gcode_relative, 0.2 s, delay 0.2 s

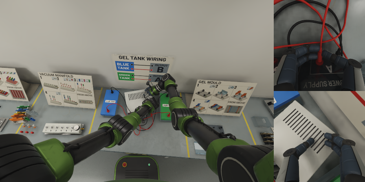R 634 -72 965, 32 47 -82, 84 -54 2, 26, tips 0 -22 145, 12 21 147, -12 21 147. L 454 -12 870, -2 10 -99, -20 98 10, 3, tips 0 13 126, 12 -7 130, -12 -9 130. Base. Head 0 57. Camera 99 1 1829, 54 0 -84, 0 -100 0

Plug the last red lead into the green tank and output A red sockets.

T1 G91 G1 X0.4 Y-0.2 Z-0.3 A0.0 B0.0 C0.0 S29.9
T2 G91 G1 X0.0 Y0.0 Z0.0 A0.0 B0.0 C0.0 S22.1
T2 M100 (thumb) 0.0 3.5 1.0
T2 M100 (index) 0.0 -2.7 0.3
T2 M100 (middle) 0.0 -3.1 0.3
M100 (base) -0.3 -0.1 0.0
